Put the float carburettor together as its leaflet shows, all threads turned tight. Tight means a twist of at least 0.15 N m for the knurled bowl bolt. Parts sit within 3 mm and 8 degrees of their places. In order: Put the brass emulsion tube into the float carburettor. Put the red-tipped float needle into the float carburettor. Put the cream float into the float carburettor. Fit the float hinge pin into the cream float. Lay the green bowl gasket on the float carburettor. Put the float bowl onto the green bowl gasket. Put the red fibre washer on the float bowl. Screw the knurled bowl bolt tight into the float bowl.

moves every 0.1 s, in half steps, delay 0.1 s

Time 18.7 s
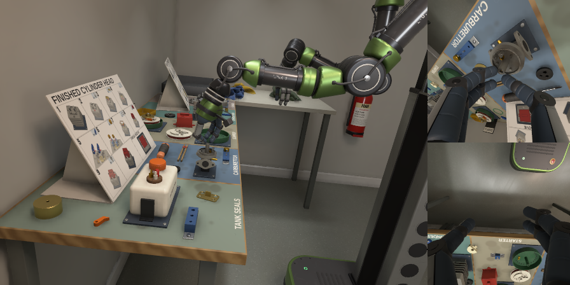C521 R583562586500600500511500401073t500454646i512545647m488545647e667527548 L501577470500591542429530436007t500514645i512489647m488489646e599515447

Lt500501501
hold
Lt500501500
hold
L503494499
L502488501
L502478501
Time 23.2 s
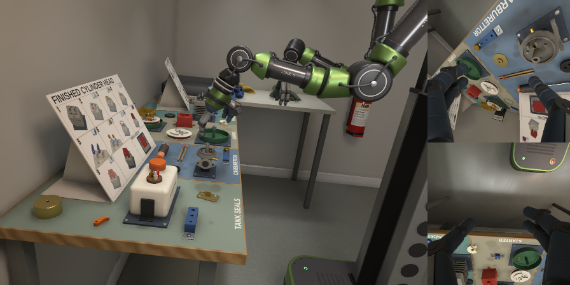C521 R583562586500600500511500401073t500454646i512545647m488545647e666527548 L507568480499585553431537438091t500555646i512447647m488446647e605519448

L513502518506500500500t500496500i500505500m500504500
L513504518507498498500t500492500i500505500m500508500
L514504518507498498500t500496500i500505500m500505500
L514504518506498500500t500495499i500505499m500505500
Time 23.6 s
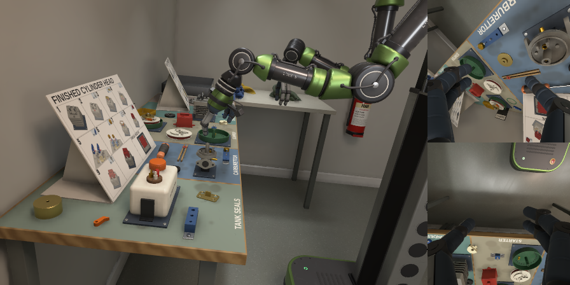C521 R583562586500600500511500401073t500454646i512545647m488545647e666527548 L509568483499583555431540439079t500549646i512452647m488452647e607519448

L513502518506498500500t500496497i500505497m500505498
L513502518508498501500t500495496i500505495m500505497
L513502518t500494493i500505493m500506493
L514502518508500501500t500495493i500504493m500505493
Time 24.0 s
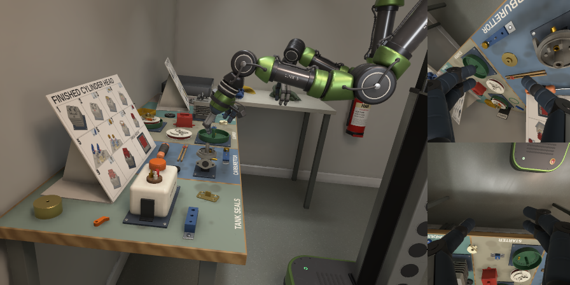C521 R583562586500600500511500401073t500454646i512545647m488545647e666527548 L511569486498581558432542440067t500543643i512459643m488458644e609520448

L514502518506500500500t500495493i500504493m500504493
L514502518506498500500t500495493i500504493m500504493
L513502518506498500500t500495493i500505493m500504493
L513504518506498500500t500495495i500505496m500505494
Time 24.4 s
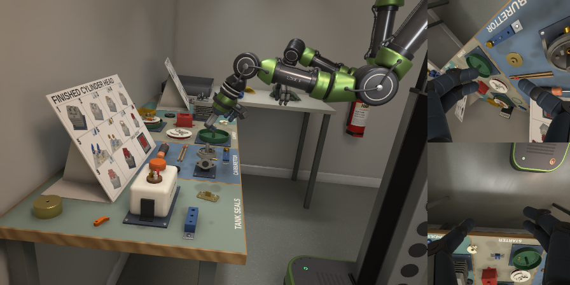C521 R583562586500600500511500401073t500454646i512545647m488545647e666527548 L513569489498579561432544441053t500536634i512466634m488465635e610521448

L513504518509498499500t500495497i500505498m500505497
L514504518i500502499m500502500
L513504518509500499500t500489495i500509497m500508497
L513504518506500500500t500495500i500505500m500506500
